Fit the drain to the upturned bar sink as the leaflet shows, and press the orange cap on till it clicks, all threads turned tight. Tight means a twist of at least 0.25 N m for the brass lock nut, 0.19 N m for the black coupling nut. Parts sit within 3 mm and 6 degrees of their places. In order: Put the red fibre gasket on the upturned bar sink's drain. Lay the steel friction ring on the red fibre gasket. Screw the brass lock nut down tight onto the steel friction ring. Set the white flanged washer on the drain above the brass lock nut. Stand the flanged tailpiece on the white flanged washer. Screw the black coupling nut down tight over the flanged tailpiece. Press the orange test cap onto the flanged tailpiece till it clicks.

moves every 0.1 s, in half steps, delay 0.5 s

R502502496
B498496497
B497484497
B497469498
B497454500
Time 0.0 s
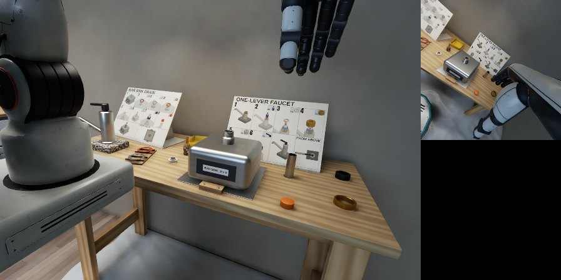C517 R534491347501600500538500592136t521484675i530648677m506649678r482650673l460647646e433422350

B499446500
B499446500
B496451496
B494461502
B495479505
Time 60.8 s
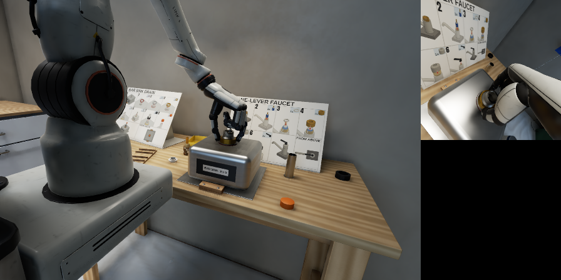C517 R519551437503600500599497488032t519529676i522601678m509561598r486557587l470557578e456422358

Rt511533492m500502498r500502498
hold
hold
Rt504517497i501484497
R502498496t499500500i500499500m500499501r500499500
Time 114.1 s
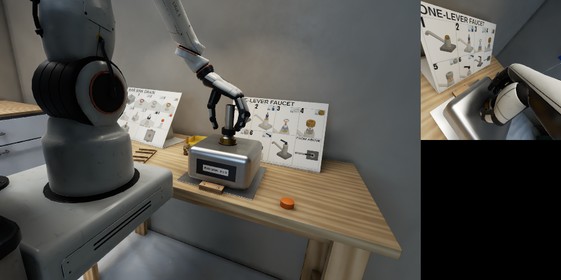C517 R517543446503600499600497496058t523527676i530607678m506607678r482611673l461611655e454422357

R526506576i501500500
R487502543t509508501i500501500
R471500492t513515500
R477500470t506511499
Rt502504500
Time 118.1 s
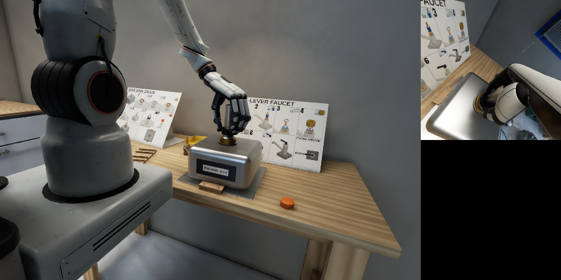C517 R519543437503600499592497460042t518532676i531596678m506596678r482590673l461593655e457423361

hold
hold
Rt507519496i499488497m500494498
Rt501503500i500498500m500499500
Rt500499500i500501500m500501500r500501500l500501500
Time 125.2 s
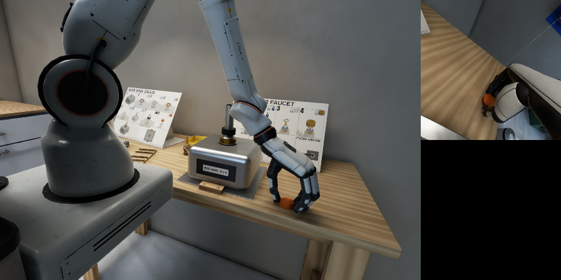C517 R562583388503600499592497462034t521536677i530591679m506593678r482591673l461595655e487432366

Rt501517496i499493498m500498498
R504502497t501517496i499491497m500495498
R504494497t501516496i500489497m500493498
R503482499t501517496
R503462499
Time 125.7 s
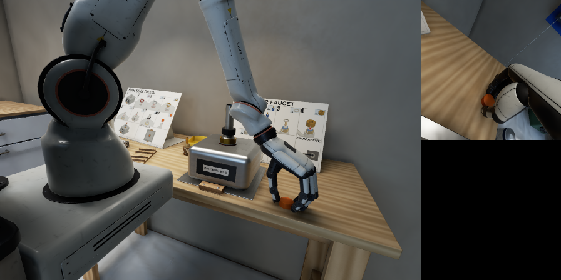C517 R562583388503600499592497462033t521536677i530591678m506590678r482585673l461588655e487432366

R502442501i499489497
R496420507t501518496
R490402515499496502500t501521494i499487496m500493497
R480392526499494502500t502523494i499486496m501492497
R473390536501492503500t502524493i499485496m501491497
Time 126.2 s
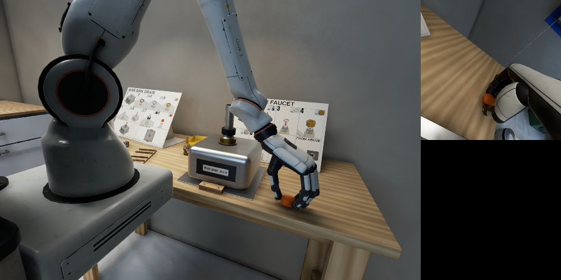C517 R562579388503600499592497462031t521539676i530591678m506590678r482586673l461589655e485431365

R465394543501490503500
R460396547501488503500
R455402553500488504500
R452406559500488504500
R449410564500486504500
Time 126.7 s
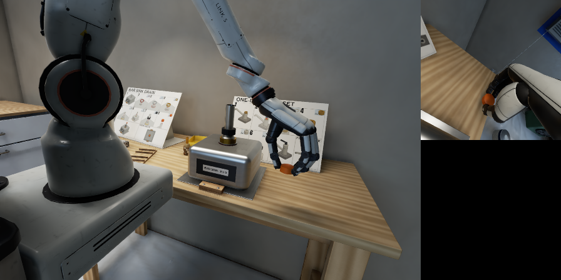C517 R558554393504600499593496464030t521540676i530591678m506590678r482586673l461589655e467423355

R444414566500484504500
R440422568501484503500
R436428573503484504500
R436442573502484505500
R439458570500484504500
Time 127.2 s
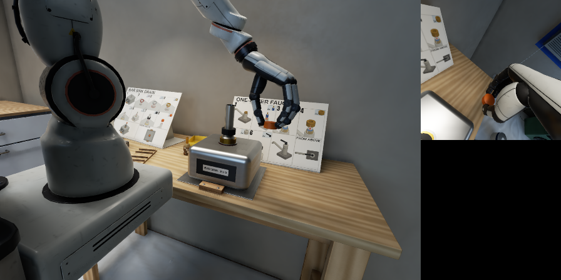C517 R545526408505600499596495474030t521540676i530591678m506591678r482586673l461589655e448421343

R449484560500486504500
R460508547503488504500
R477534528
R489548512501496503500
R499544502
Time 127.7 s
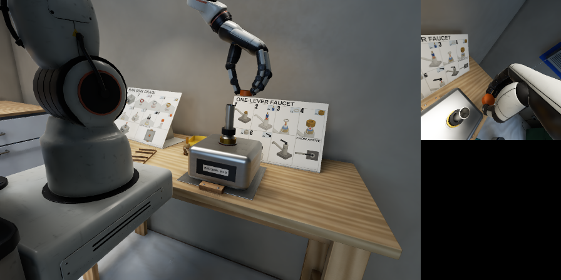C517 R528506428505600499599495488030t521540676i530591678m506591678r482586673l461589655e444421336

R504530497
R505516496
Rt501521495i499486496
Rt501515496i499489496m500493497
hold
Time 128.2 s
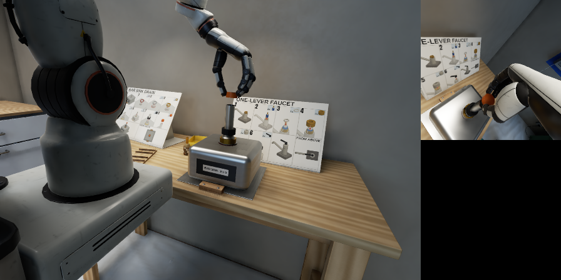C517 R519512438504600499600496495030t521540676i530591678m506591678r482586673l461589655e446421338

Rt501516496i499489497
hold
hold
R505502496
hold
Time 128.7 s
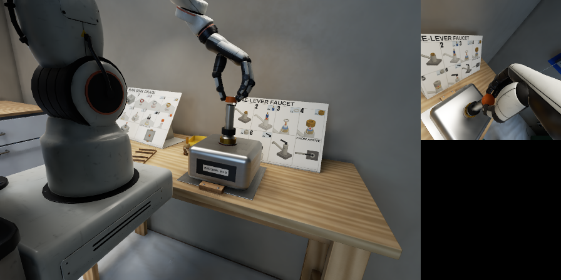C517 R519514437504600500600496495030t521539676i530591678m506590678r482586673l461589655e447421339

hold
hold
R505506496
R505508496
R505510496
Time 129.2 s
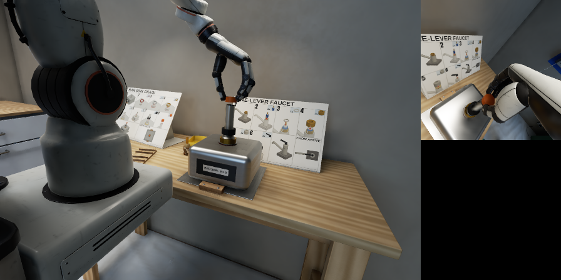C517 R519514437504600500600496495031t521539676i530591678m505590677r482586673l461589655e447421339

R505512496
R505512496
R504512497
R504512497
R504512497
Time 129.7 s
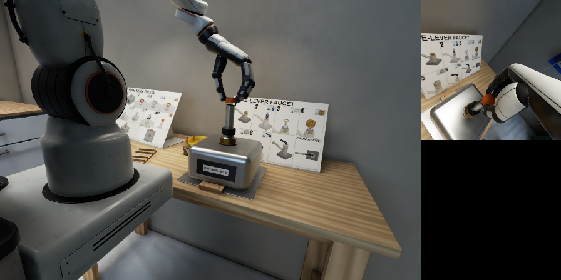C517 R519515437504600500600496496031t521539676i530591678m505590677r482586673l461589655e447421339

R505514496t501518496i500489497
R503500495500500500500t502522494i499486496m501492497
hold
hold
R504502497
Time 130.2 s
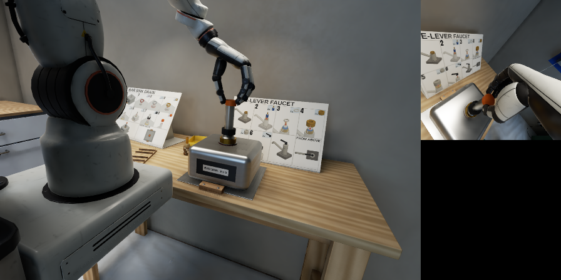C517 R519517437504600500600496495030t521539676i530591678m505590677r482586673l461589655e447421340

hold
hold
Rt502516497i500489497m500493498
R506504496501500503500
R504506497
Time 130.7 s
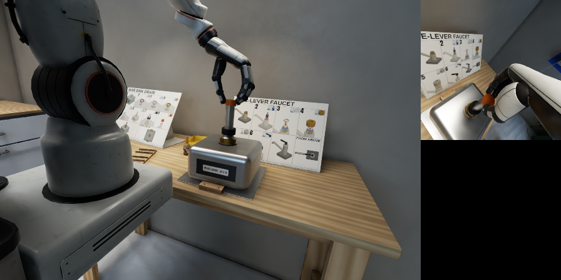C517 R519517437504600500600496495030t520539676i530591678m506590678r482586673l461589655e447421340

hold
R501506494
hold
R506504492
R508506493
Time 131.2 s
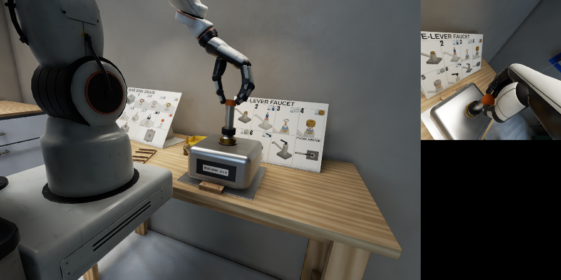C517 R519517437503600500600497495030t520539677i530590678m505590678r482586673l461589655e447421340

R509506496
R508506497
R507506499
Rt502519495m501494497
R504504500t502522494i499488496m501493497
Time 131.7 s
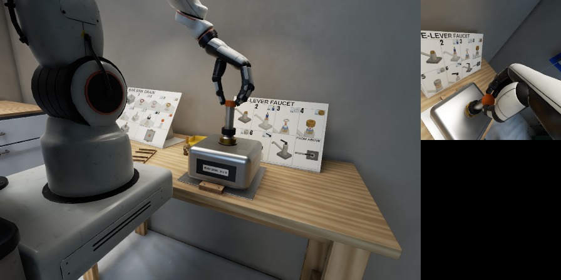C517 R519518437503600500600497495030t520538677i530590678m505590678r482586673l461589655e447421339

R502504501t502517496i499490497m501494498
R501504498
R500504496
R501506494m500494497
R505506494
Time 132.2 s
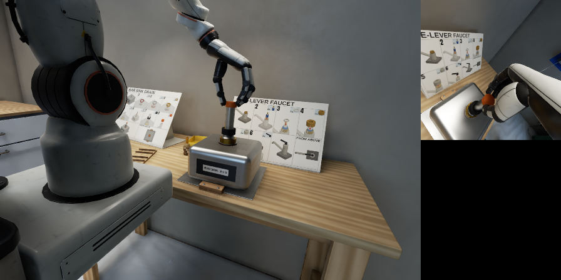C517 R520518437503600500600497495030t520538677i530590678m506590677r482586673l461589655e447421340

hold
hold
hold
R505504496
R505508496
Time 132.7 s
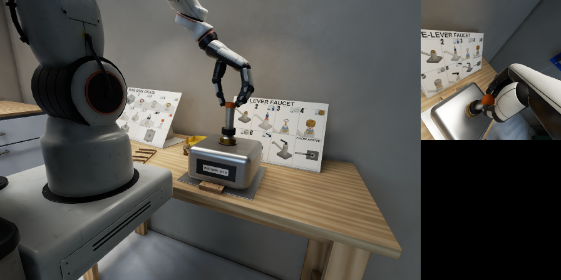C517 R519519437503600500600497495030t521538677i530590678m506590677r482586673l461589655e447421340

R505514496
R504516497
R503518495t502518495i499489497
R503518495t503521494i499488496m501493498
Rt503524493i499487496
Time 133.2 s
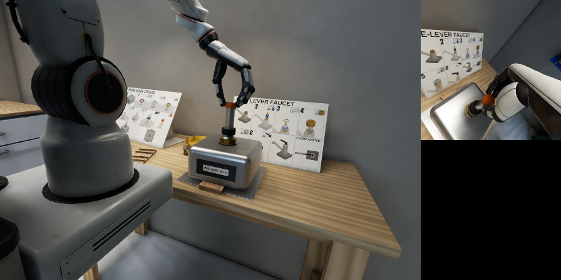C517 R520519437503600500600497495030t521538677i530590678m506590677r482586673l461589655e447421340

Rt503525493i499486496m501493498
Rm500492497
hold
hold
R503506495
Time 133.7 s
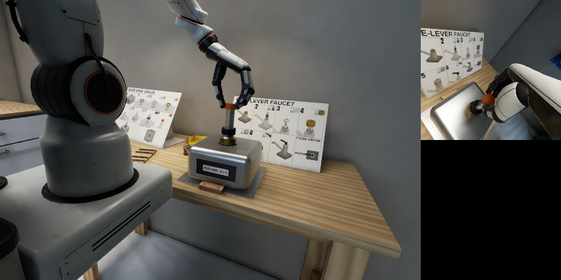C517 R520521437504600501600496496030t521538676i530590677m506589677r482586673l461589655e448420341

R503498495
R502496496
R502496496t502522495i499487496m501493498
Rt502518496i499489497m501494498
Rt502521494i499487496m501493497
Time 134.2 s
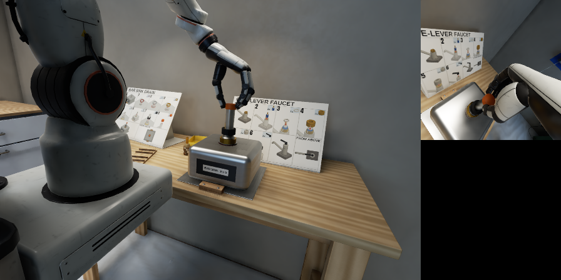C517 R520521437504600501600496496030t521539676i530590677m505589677r482586673l461589655e448421341

Rt502524493i499486495m501492497
Rt502525493i499485495
Rt502519495i499489497m500494498
Rt500506498i500496499m500498499
R504496497t500499500i500501500m500501500
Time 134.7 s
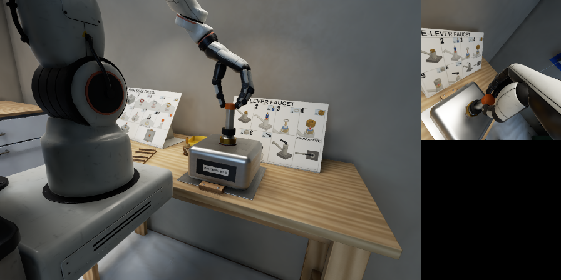C517 R519520437503600500600497495031t521538677i530590678m506590678r482586673l461589655e447421340

Rt500499500i500501500m500501500r500502500l500502500
R505500496t500499500i500502500m500502500r500503500l500503500
R505504496t500498500i500502500m500502500r500503500l500503500
R505502496t500495500i500505500m500506500r500507500l500507500
R504490497t501491500i500511500m500511500r500513500l501514500
R505476496t501488500i500514500m500515500r500514500l501517500
R505458496t500492500i500511500r500514500l500514500
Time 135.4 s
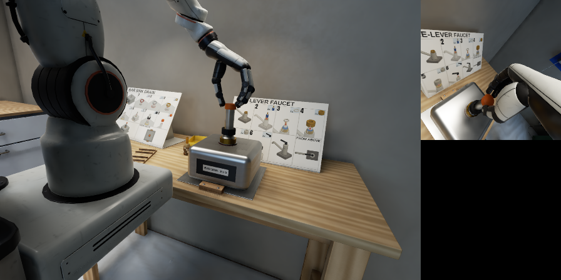C517 R519519437503600500600497495035t521536677i530592678m506592678r482587673l461590655e447421340

R503444495t500496500r500509500
R493434483
R484432469
R478434460
R477442457
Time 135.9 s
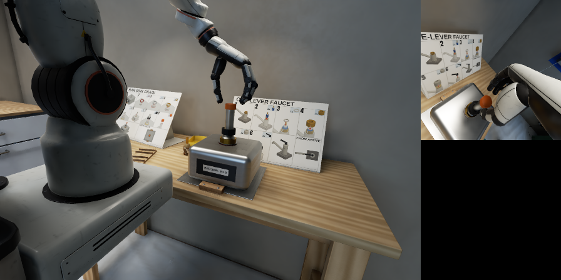C517 R519515437503600500600497495060t521525677i530606678m506607678r482603673l462609655e447421339

R484460465
R492480476
R500494487
hold
hold
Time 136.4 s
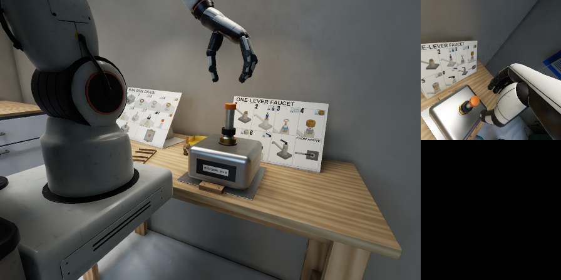C517 R514497431504600501600496495065t521523677i530610678m506609678r482610673l461613655e442422329

hold
hold
hold
hold
hold
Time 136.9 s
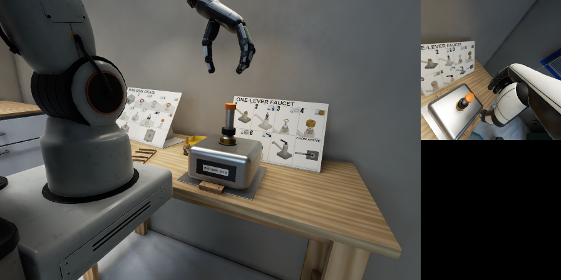C517 R512492427503600501600497495065t521523677i530610678m506609678r482610673l461613655e439423323

hold
hold
hold
hold
hold
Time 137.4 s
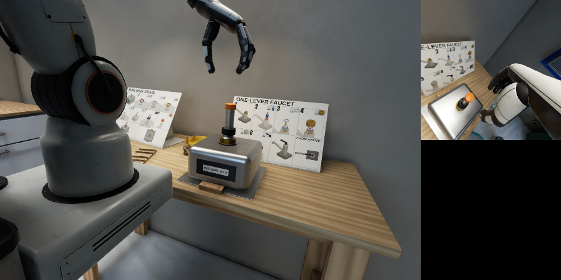C517 R512492427503600500600497495065t521523677i530610678m506609678r482610673l461613655e439423323

hold
hold
hold
hold
hold
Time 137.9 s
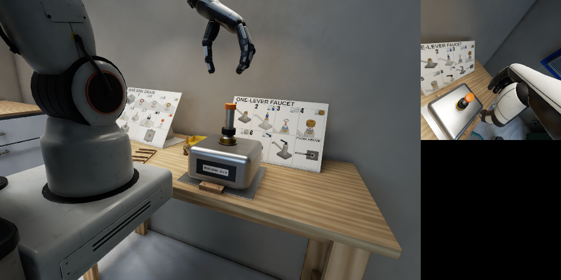C517 R512492427503600500600497495065t521523677i530610678m506609678r482610673l461613655e439423323

hold
hold
hold
hold
hold
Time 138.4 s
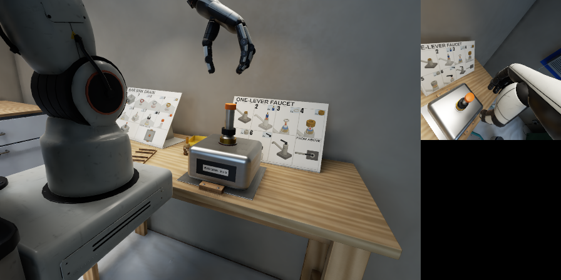C517 R512492427503600500600497495065t521523677i530610678m506609678r482610673l461613655e439423323

done
